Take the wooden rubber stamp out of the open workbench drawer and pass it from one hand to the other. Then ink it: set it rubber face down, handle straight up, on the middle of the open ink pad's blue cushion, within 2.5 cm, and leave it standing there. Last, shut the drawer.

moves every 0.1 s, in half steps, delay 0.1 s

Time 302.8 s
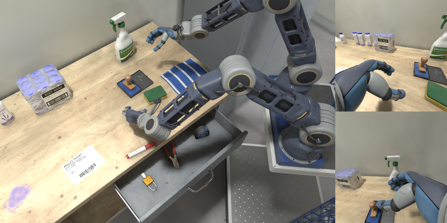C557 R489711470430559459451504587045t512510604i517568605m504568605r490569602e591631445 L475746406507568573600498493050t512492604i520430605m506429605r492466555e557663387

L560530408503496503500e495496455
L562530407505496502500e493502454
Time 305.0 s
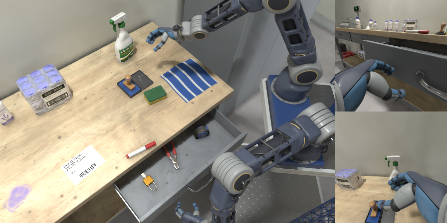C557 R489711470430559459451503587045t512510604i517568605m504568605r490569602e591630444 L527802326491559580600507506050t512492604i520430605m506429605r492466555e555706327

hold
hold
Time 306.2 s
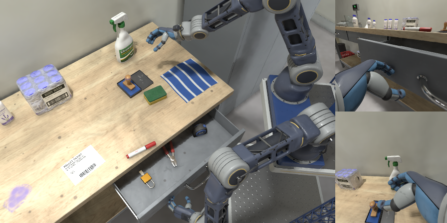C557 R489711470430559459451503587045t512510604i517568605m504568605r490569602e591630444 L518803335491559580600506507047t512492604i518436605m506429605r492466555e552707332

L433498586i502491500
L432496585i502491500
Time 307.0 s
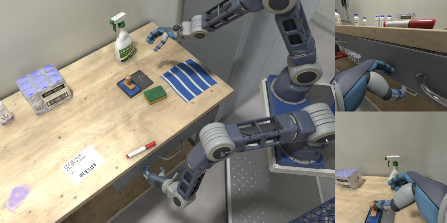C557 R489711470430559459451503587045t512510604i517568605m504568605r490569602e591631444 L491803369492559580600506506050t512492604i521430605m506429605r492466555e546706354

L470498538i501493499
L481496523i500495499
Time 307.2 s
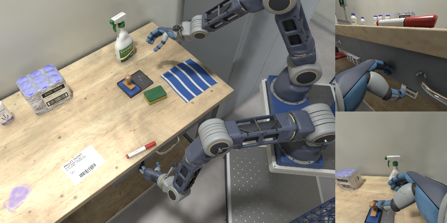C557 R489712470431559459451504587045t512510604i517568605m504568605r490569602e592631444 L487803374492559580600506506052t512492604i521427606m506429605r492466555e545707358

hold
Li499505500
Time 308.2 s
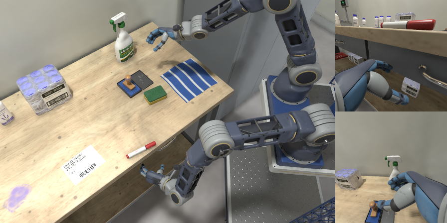C557 R489711470430559459451504587045t512510604i517568605m504568605r490569602e592631444 L492803368491559580600506506074t512504604i520418605m506417605r492466555e546705354

L546494448
L531496464
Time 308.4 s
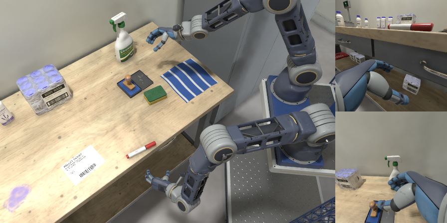C557 R489711470430559459451503587045t512510604i517568605m504568605r490569602e592631445 L498802361491559580600506506074t512504604i520417605m506417605r492466555e547704349

L517498483
L507498495
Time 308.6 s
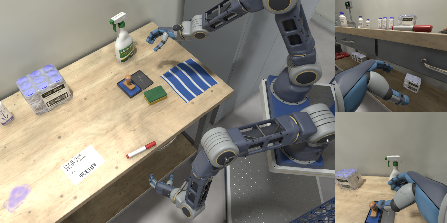C557 R489711470430559459451503587045t512510604i517568605m504568605r490569602e592631445 L501802357491559580600506506074t512504604i520417605m506417605r492466555e547704346

hold
L502498499
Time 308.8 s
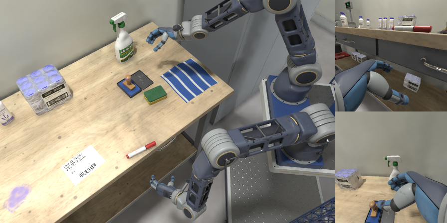C557 R489711470430559459451504587045t512510604i517568605m504568605r490569602e592631445 L502802356491559580600506506074t512504604i520417605m506417605r492466555e547704346

hold
hold
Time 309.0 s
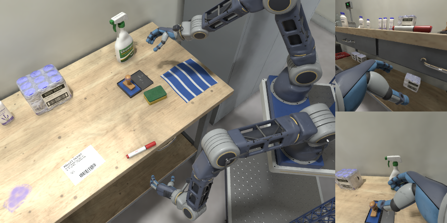C557 R489711470430559459451503587045t512510604i517568605m504568605r490569602e592631444 L502802356491559580600506506074t512504604i520417605m506417605r492466555e548704346

hold
hold
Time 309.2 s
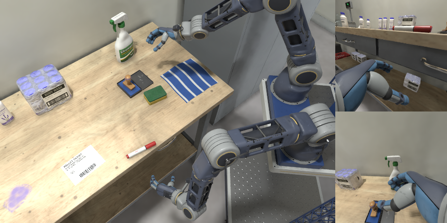C557 R489711470430559459451503587045t512510604i517568605m504568605r490569602e592631444 L502802356491559580600506506074t512504604i520417605m506417605r492466555e548704346

hold
hold
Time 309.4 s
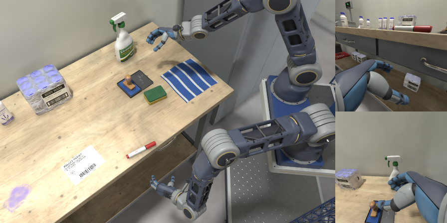C557 R489711470430559459451504587045t512510604i517568605m504568605r490569602e592631444 L502802356491559580600506506074t512504604i520417605m506417605r492466555e548704346

done
